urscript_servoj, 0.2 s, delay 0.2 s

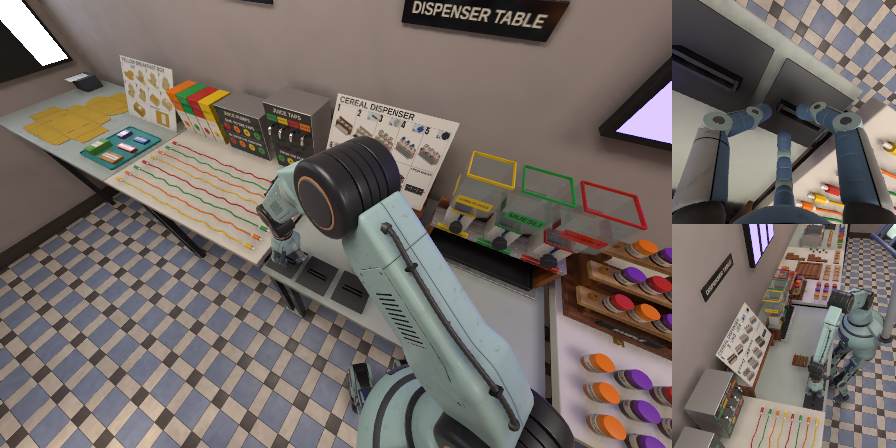R joints -37 47 90 -7 37 -16, 422 334 16, 0 0 -100, 53 85 0, 34, tips 0 -25 146, 22 12 146, -21 13 147. Torso joints 280. Base. Camera 45 205 721, 58 -4 -81, -7 -100 0
servoj([-0.6370, 0.8158, 1.5771, -0.1273, 0.6502, -0.2780])
rq_move(194)
set_thumb([0.000, -0.025, 0.146])
set_index([0.022, 0.012, 0.146])
set_middle([-0.021, 0.013, 0.147])
set_torso([0.280])
set_base([0.000, 0.000, 0.0000])

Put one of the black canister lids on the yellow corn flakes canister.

servoj([-0.6356, 0.8588, 1.5683, -0.1333, 0.6158, -0.2715])
set_index([0.021, 0.013, 0.147])
set_middle([-0.021, 0.012, 0.146])
set_base([0.000, 0.000, -0.0002])
